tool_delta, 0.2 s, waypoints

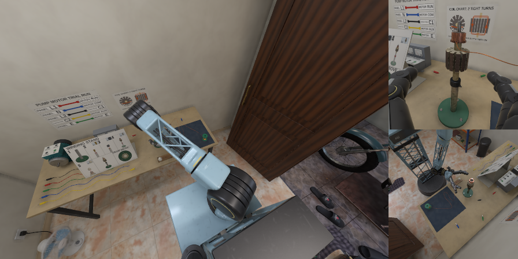R -296 880 640, -75 4 66, 66 0 75, 133, tips 0 -80 176, 30 124 157, 0 77 178, -30 121 160. Base. Camera 1085, 0 78 62, 100 0 0

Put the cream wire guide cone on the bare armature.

R475474459504473495484t500507500i500500500m500489500r500504497 B500500500
